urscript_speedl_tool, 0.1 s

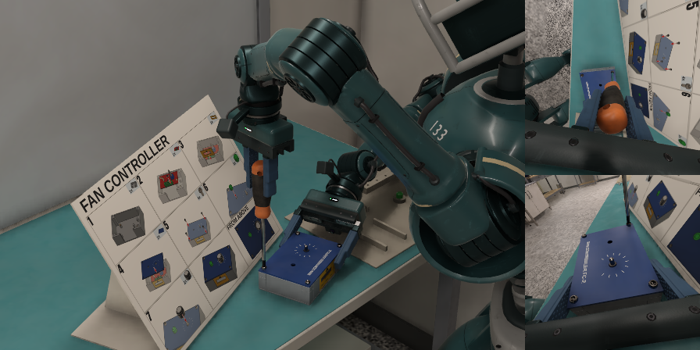R 70 903 1304, -46 40 -80, -87 0 50, 100. L -17 722 1242, -1 100 -3, -66 2 76, 33. Base. Camera 1783, -1 49 87, 100 2 0

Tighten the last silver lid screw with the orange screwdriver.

speedl(in_tool([0.000, 0.000, 0.000, 0.00, 0.00, 0.00]), a=5) # right
rq_move(46) # right
speedl(in_tool([0.002, -0.001, 0.008, -0.04, 0.05, 1.78]), a=5) # left
rq_move(255) # left
set_base([0.000, 0.000, 0.00])
